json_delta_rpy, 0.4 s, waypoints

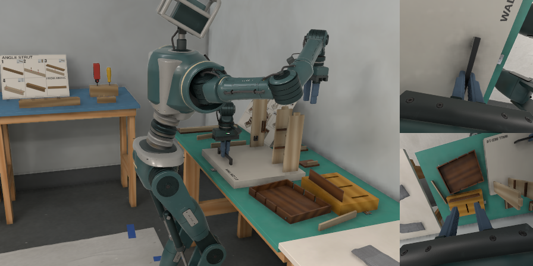R 400 -330 393, 0 0 -100, 2 100 0, 33. L 259 49 53, 1 -1 -100, -100 2 -1, 8. Base. Camera -489 -1543 744, 35 88 -32, 93 -35 3

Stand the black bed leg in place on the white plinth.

{"right": {"position": {"x": 0.0, "y": 0.0, "z": -0.2}}, "left": {"rotation": {"roll": 0.0, "pitch": -0.1, "yaw": 0.0}, "grip": 0.25}, "base": {"forward": 0.1, "left": 0.0, "turn_left": 0.0}}
